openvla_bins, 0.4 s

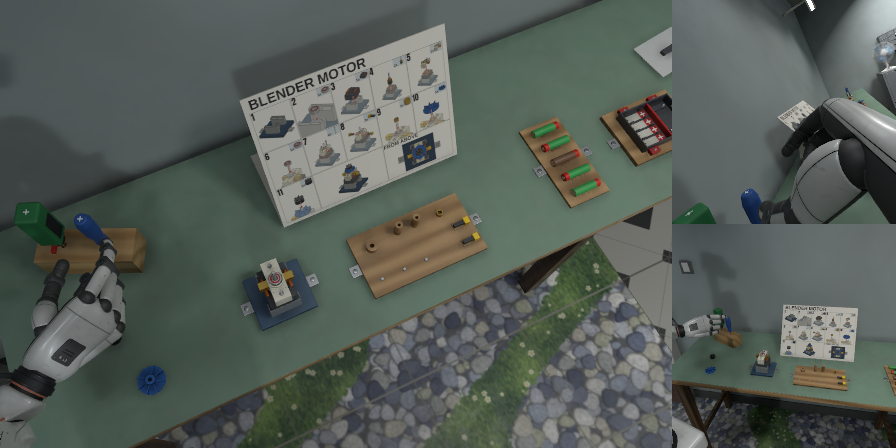R -420 58 964, -14 -73 67, 89 -39 -24, 47, tips 22 19 177, 22 112 178, 9 62 106, -14 57 93, -30 56 84. Base. Camera 1928, 0 -40 -92

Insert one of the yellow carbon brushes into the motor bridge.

202 123 128 134 133 79 44 128 138 128 128 116 128 128 128 128 128 128 128 128 128 128 128 128 128
